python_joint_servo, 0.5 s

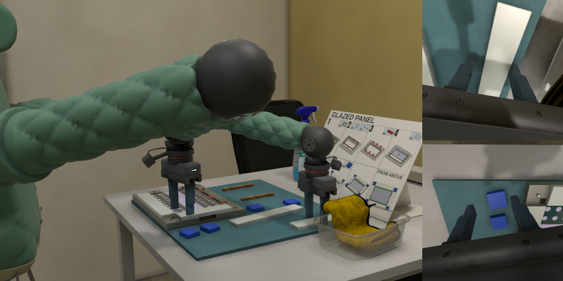R joints 113 40 -112 135 -83 74 69, 523 -88 94, 0 0 -100, -36 93 0, 56. L joints 93 9 -101 71 96 -81 -112, 891 -122 27, 0 0 -100, 11 -99 0, 54. Torso joints 490. Camera 233 -1225 476, 31 94 -18, 95 -32 -3
right.servo_j([1.965, 0.707, -1.946, 2.354, -1.441, 1.284, 1.206])
right.gripper.move(0.056)
left.servo_j([1.631, 0.164, -1.759, 1.243, 1.678, -1.415, -1.963])
left.gripper.move(0.054)
torso.move(0.490)

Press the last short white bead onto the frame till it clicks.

left.servo_j([1.632, 0.166, -1.759, 1.244, 1.678, -1.417, -1.964])
left.gripper.move(0.031)
